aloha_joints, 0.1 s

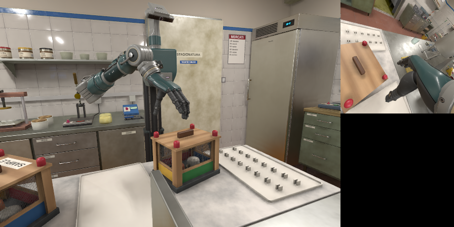R joints 56 37 -44 96 66 -77 -3, 598 -95 289, 0 0 -100, 71 71 0, 96, tips 15 -12 123, 21 103 125, 4 106 126, -12 107 121, -28 104 102. Torso joints 890. Base. Camera 1166 -285 406, -93 31 -19, 32 95 -2
[0.976, 0.654, -0.770, 1.671, 1.145, -1.341, -0.055, 1.00, 0.015, -0.012, 0.123, 0.021, 0.103, 0.125, 0.004, 0.106, 0.126, -0.012, 0.107, 0.121, -0.028, 0.104, 0.102, 0.890, 0.000, 0.000, 0.000]

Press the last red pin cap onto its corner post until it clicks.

done
